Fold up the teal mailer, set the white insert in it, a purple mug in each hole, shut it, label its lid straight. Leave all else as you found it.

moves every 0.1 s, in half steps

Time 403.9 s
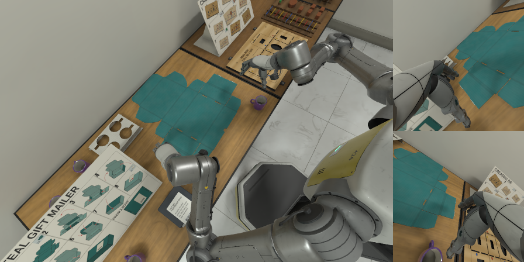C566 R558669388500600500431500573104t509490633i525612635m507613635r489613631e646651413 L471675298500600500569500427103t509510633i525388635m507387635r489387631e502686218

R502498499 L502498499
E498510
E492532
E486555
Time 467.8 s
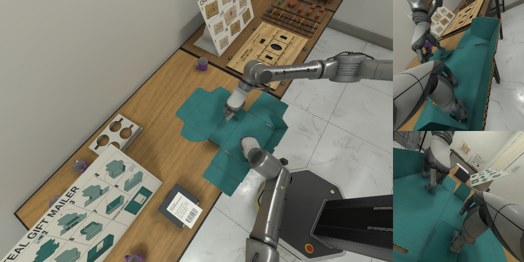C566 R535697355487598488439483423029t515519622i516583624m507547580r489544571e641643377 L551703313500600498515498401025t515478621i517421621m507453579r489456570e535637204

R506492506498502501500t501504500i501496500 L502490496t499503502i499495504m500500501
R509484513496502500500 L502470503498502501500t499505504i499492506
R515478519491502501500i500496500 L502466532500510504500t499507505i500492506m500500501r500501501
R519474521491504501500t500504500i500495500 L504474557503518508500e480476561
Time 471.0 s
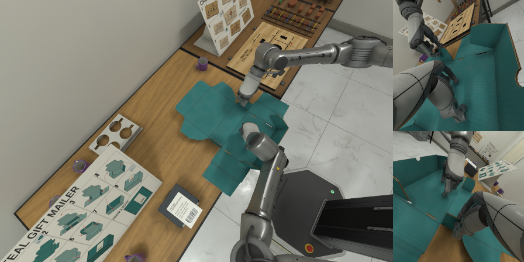C566 R552689370498600502440501420000t518542622i520555624m507548568r489547560e652635389 L552701328493600500499500400038t513488628i517413630m507453580r489457571e533634220

R533490474503500505500t502520490 Lt500497500
R535494473503500505500t502521490
R534498471502498503500t502521490 Li498494501
R534504471502498503500t502521490 Lt501496500
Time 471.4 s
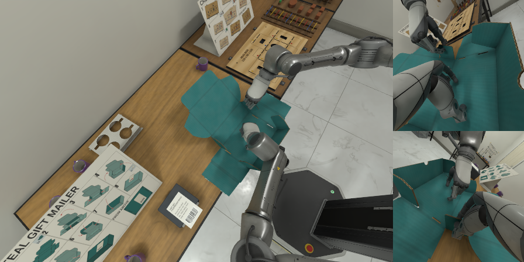C566 R559688365494600506440501420000t518542622i520555624m507548568r488547560e660637390 L552701328493600500499500400039t513488628i517411629m507453580r489457571e533634220

R534512471t502521490
R533518474502500503500t502521490
R531522475502500503500t502521490 Lt500496500i498496501
R528528477502498503500t502520490 Lt501496500
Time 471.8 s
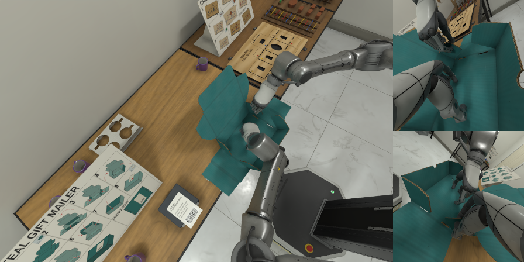C566 R565690360491599508440501420000t518542622i520555623m507548568r488547560e668641390 L552701328493600500499500400039t513487628i516410629m507453580r489457571e533634219

R525530479t502520490
R521530484501500502500t501520491 Lt501495500i499498501
R512526490t501521491
R506518494t501521491
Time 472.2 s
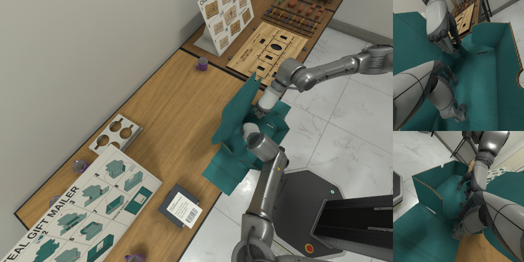C566 R569694357489599509440501420000t518542622i520555623m507548568r488547560e673644388 L552701328493600500499500400039t513487628i516409629m507453580r489457571e533634220

R502514499t501521491 Li499499501
R500514500t501521491
R498514501t501521491 Li500500501
R498516501t501521491
